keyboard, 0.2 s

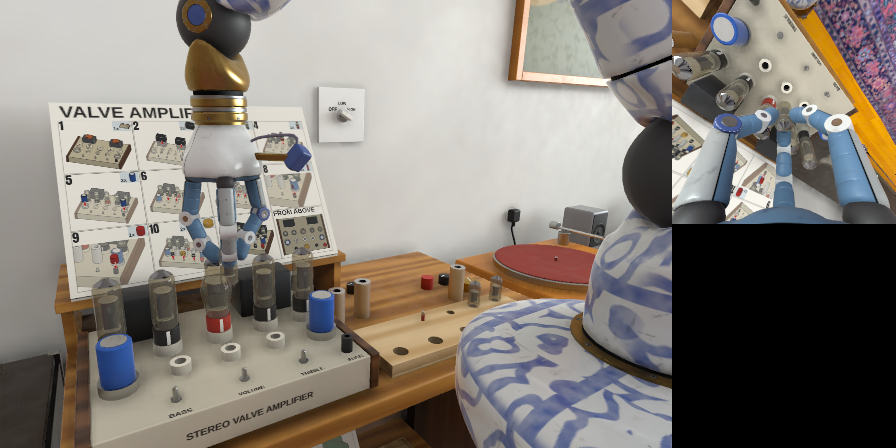R -127 159 480, 0 100 1, -69 1 -72, 15, tips 0 -15 146, 14 8 145, -14 8 145. Base. Camera 1151, 0 25 97, 100 -1 0

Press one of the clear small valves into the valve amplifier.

> a33 f10 s20 e1 x15
